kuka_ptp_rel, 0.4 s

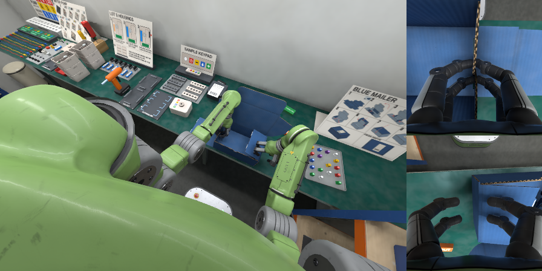R joints -3 -22 58 77 134 142 42, 449 -136 86, 4 16 -99, 0 99 16, 44, tips 19 -31 131, 18 29 129, -18 30 130, -18 -31 130. L joints -9 3 52 41 56 -141 -26, 489 124 34, -24 1 -97, 1 100 0, 0, tips 18 5 145, 18 -8 140, -18 -4 142, -18 10 143. Torso joints 732. Base. Camera 89 29 760, 42 22 -88, 46 -89 0

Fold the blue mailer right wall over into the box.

R: PTP_REL {A1 -7.98, A2 2.83, A3 -5.79, A4 -2.59, A5 -0.61, A6 -9.14, A7 11.54}
R: GRIP(47.9)
R: SET_index({index_x 0.0, index_y 1.6, index_z 1.3})
L: PTP_REL {A1 -0.03, A2 0.27, A3 -0.70, A4 0.10, A5 -0.45, A6 0.60, A7 -0.43}
SET_torso({t1 2.8})
